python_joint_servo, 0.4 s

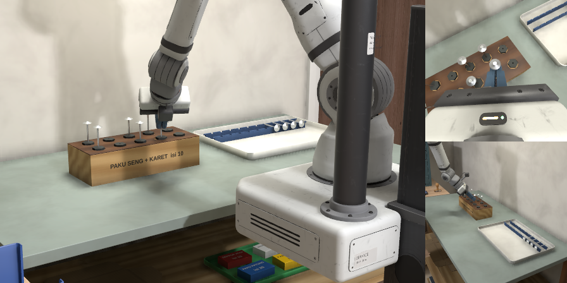R joints -23 29 127 -106 33 148, 583 93 114, 64 -30 -70, -44 -90 -1, 2. Torso joints 574. Base. Camera -813 948 506, 78 -56 -26, -58 -81 0
arm.servo_j([-0.399, 0.511, 2.217, -1.845, 0.582, 2.576])
arm.gripper.move(0.002)
torso.move(0.574)
base.move(0.000, 0.000, 0.000)

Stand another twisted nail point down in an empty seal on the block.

arm.servo_j([-0.395, 0.507, 2.217, -1.833, 0.585, 2.559])
arm.gripper.move(0.000)
